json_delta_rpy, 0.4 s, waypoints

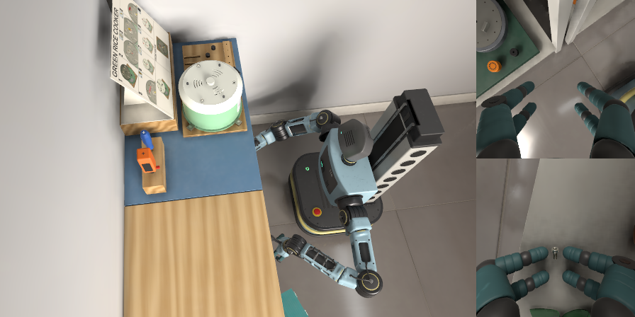R 541 -193 85, 0 0 -100, 93 36 0, 17, tips 19 -16 109, 19 17 109, -19 17 109, -19 -17 109. L 376 290 302, 21 -15 -97, -57 -82 0, 62, tips 19 39 131, 19 -39 131, -19 -39 131, -19 39 131. Base. Camera 634 586 1971, -7 -42 -90, -99 12 2

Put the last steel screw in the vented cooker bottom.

{"right": {"position": {"x": 0.0, "y": 0.0, "z": -2.0}, "thumb": {"thumb_x": 0.0, "thumb_y": 0.1, "thumb_z": -0.7}, "index": {"index_x": 0.0, "index_y": 0.7, "index_z": -0.8}, "middle": {"middle_x": 0.0, "middle_y": -0.7, "middle_z": -0.8}, "ring": {"ring_x": 0.0, "ring_y": 0.2, "ring_z": -0.8}}, "left": {"position": {"x": 0.4, "y": 0.3, "z": 1.1}, "thumb": {"thumb_x": 0.0, "thumb_y": 0.1, "thumb_z": 0.0}, "index": {"index_x": 0.0, "index_y": -0.3, "index_z": 0.0}, "middle": {"middle_x": 0.0, "middle_y": -0.7, "middle_z": 0.0}, "ring": {"ring_x": 0.0, "ring_y": 0.7, "ring_z": 0.0}}, "base": {"forward": -0.3, "left": 0.1, "turn_left": 0.0}}
